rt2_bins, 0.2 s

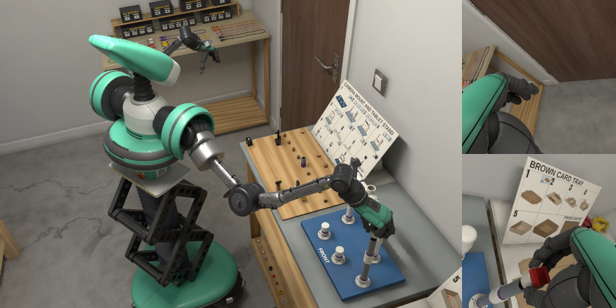R 104 -860 295, 1 -4 -100, 26 -96 4, 20, tips 16 31 124, 24 66 125, 6 65 125, -10 43 56, -22 41 51. L 533 157 307, 0 0 -100, -100 0 0, 96, tips 15 12 123, 21 -106 124, 4 -106 125, -13 -107 122, -28 -104 102. Base. Camera -707 -1075 1298, 55 51 -66, 63 -77 -7

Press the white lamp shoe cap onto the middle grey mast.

0 127 128 124 131 128 126 242 128 127 128 128 129 128 129 129 128 128 128 128 128 128 128 128 128 128 128 128 128 0 128 128 128 128 128 128 128 128 128 128 128 128 128 128 128 128 128 128
